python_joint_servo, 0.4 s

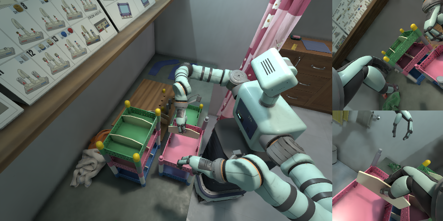R joints 91 46 -53 105 118 -75 41, 447 37 288, -21 18 -96, 45 89 7, 0, tips 13 31 104, 21 42 106, 6 43 105. L joints 131 103 -96 121 115 -56 36, 487 259 388, 27 -11 -96, -85 45 -29, 38, tips 12 -14 104, 20 -65 105, 6 -65 105. Torso joints 205. Base. Camera 604 449 935, -10 -64 -76, -99 12 3
right.servo_j([1.587, 0.804, -0.921, 1.831, 2.060, -1.315, 0.713])
right.gripper.move(0.000)
right.move_thumb(0.013, 0.031, 0.104)
right.move_index(0.021, 0.042, 0.106)
right.move_middle(0.006, 0.043, 0.105)
left.servo_j([2.282, 1.803, -1.673, 2.110, 2.000, -0.980, 0.633])
left.gripper.move(0.038)
left.move_thumb(0.012, -0.014, 0.104)
left.move_index(0.020, -0.065, 0.105)
left.move_middle(0.006, -0.065, 0.105)
torso.move(0.205)
base.move(0.000, 0.000, 0.000)

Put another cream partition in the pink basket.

right.servo_j([1.570, 0.738, -0.958, 1.829, 1.957, -1.264, 0.743])
right.move_thumb(0.014, 0.041, 0.101)
right.move_index(0.019, 0.037, 0.104)
right.move_middle(0.005, 0.039, 0.103)
left.gripper.move(0.039)
left.move_thumb(0.013, -0.014, 0.104)
base.move(0.000, 0.000, 0.001)
